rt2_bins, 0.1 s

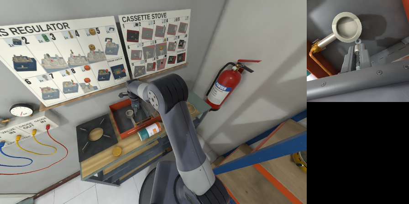R 435 405 896, -3 6 -100, 88 47 0, 10. Base. Camera 18 173 1497, 65 15 -75, 23 -97 0

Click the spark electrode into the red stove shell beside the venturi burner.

0 128 129 127 128 128 128 255 128 128 128
